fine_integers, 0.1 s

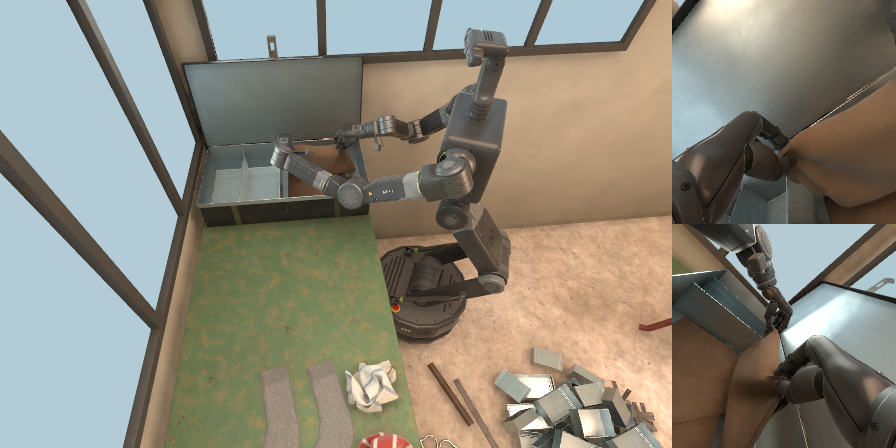R 480 -47 994, 50 -5 -86, 84 28 47, 1, tips 16 36 125, 22 53 126, 5 52 127, -13 48 122, -28 49 109. L 677 25 976, 22 -46 -86, -37 78 -51, 3, tips 19 -36 124, 21 -55 126, 9 -52 127, -13 -49 122, -28 -49 109. Base. Camera 61 1082 1933, 23 -60 -77, -93 -36 0
47966,-4663,99418,16169,21211,3839,143,1612,3596,12500,2195,5287,12643,516,5190,12689,-1252,4815,12247,-2755,4900,10921,67741,2480,97587,-6422,28537,-7874,263,1913,-3610,12427,2135,-5514,12605,871,-5232,12666,-1271,-4872,12236,-2761,-4879,10928,0,0,0

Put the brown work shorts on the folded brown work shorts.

47004,-2796,98267,16347,21669,3478,0,2072,7693,10299,1833,2788,11430,487,3855,11917,-1226,4779,12194,-2769,4976,10919,66871,4269,96510,-6510,28852,-7184,0,2055,-7472,10393,1915,-3163,11468,463,-3826,11908,-1238,-4711,12161,-2766,-4958,10920,0,4,-3
